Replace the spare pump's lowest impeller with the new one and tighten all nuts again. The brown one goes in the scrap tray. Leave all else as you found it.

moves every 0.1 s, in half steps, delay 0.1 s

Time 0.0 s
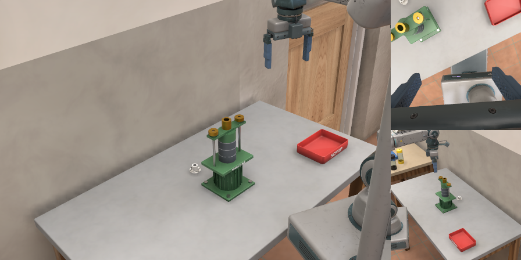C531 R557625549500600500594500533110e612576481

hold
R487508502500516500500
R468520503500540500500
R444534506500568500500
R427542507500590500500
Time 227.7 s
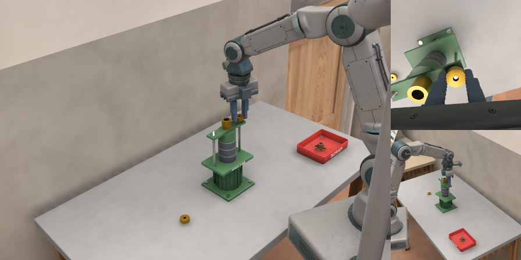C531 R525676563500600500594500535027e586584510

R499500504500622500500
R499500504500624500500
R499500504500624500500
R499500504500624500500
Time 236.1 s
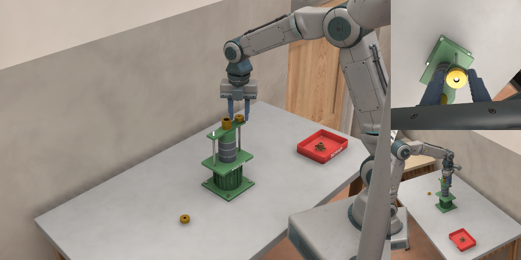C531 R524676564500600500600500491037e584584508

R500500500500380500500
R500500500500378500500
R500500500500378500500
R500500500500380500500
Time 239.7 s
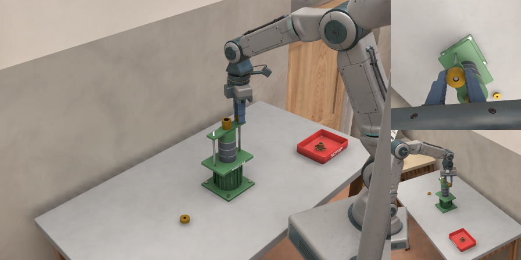C531 R525676564500600500514500401027e581584505

R499502502500532500500
hold
hold
R499502502500502500517
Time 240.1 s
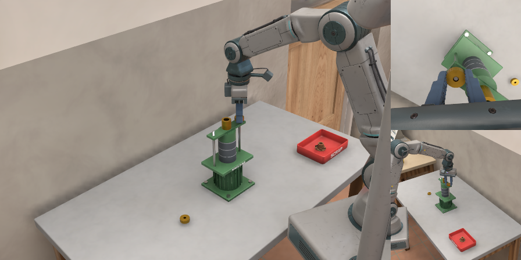C531 R525676564500600500491500400027e580584504

hold
hold
hold
R500496500500498500500
R498476499500488500500
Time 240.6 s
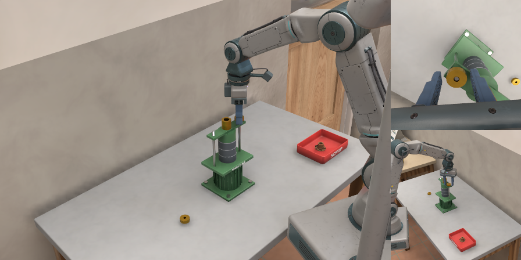C531 R525677564500600500491500400044e580584504

R497452497500474500500
R488440484500442500500
R476444470500410500500
R463460457500392500500
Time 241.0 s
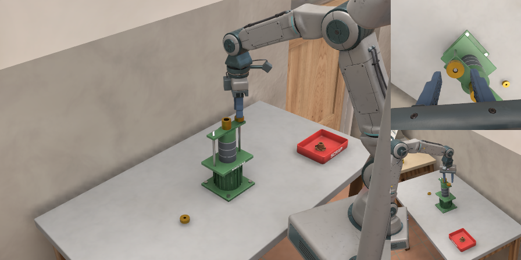C531 R523669563500600500511500401044e582583503

R455474449500388500500
R452488444500390500500
R451496441500390500500
R452506444500390500500
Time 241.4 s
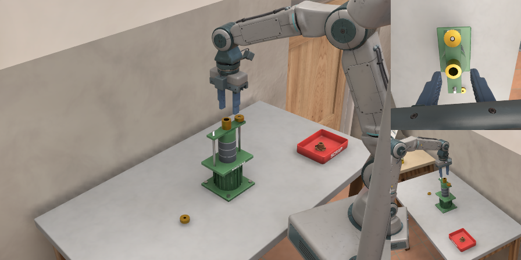C531 R515663553500600500578500437044e583582501

R452514444498388499500
R452520444500388500500
R452524444500388500500
R455528447500390500500
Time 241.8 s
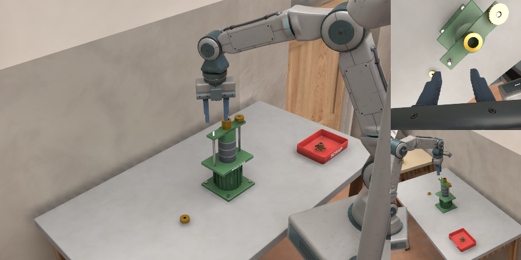C531 R504665541500600500599500511044e580584502

R457532449500390500500
R458538452499390502500
R460542452498390501500
R463546457500390500500
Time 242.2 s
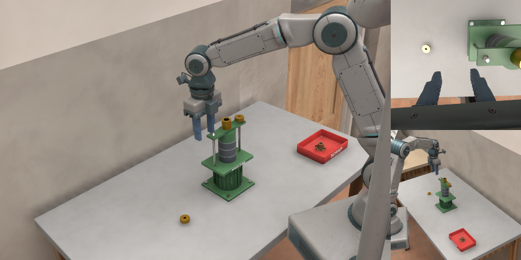C531 R495672531500600500562500578044e575586503

R462550459500390500500
R466554461500388500500
R469558464499388502500
R472560467499390502500
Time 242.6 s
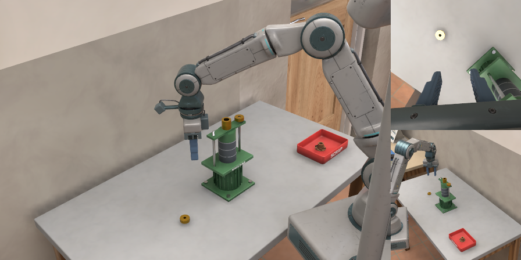C531 R487682522500600500488500599044e568591508

R474562469500390500500
R476566474500390500500
R480570477499390502500
R485570481499390502500
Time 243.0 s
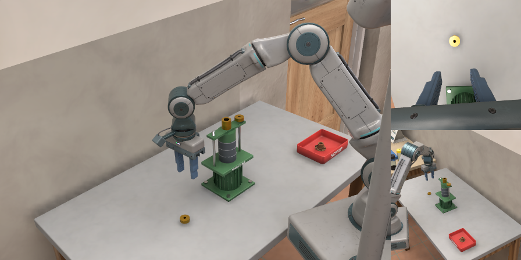C531 R482695516500600500421500562044e560598514

R486570483500388500500
R487572488500388500500
R491574489499390502500
R496568493499398502500
